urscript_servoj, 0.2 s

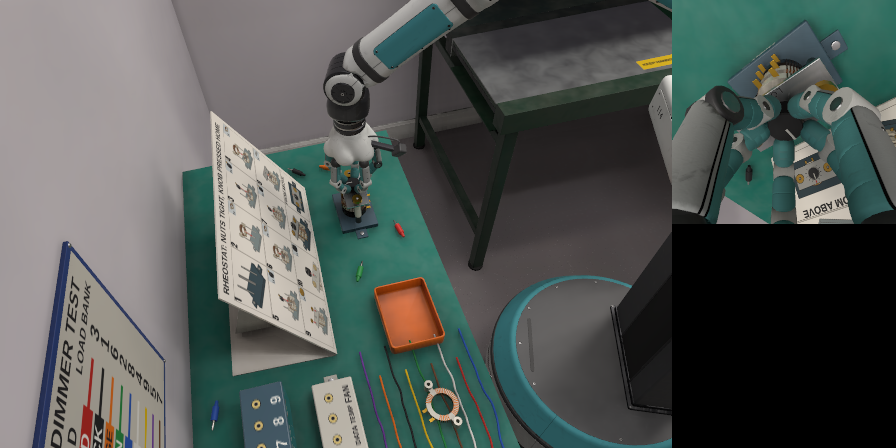R joints 0 54 78 0 48 -22, 698 -1 101, 0 0 -100, 93 37 0, 24, tips 0 -18 147, 18 -6 147, 13 17 147, -13 17 147, -18 -6 147. Torso joints 753. Camera 555 717 884, 16 -60 -78, -98 -17 -7
servoj([0.0029, 0.9483, 1.3532, 0.0033, 0.8408, -0.3846])
rq_move(216)
set_thumb([0.000, -0.018, 0.147])
set_index([0.018, -0.006, 0.147])
set_middle([0.013, 0.017, 0.147])
set_ring([-0.013, 0.017, 0.147])
set_little([-0.018, -0.006, 0.147])
set_torso([0.753])

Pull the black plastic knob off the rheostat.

rq_move(244)
set_thumb([0.000, 0.005, 0.130])
set_index([-0.015, 0.006, 0.120])
set_middle([-0.010, -0.013, 0.120])
set_ring([0.010, -0.014, 0.119])
set_little([0.016, 0.006, 0.120])
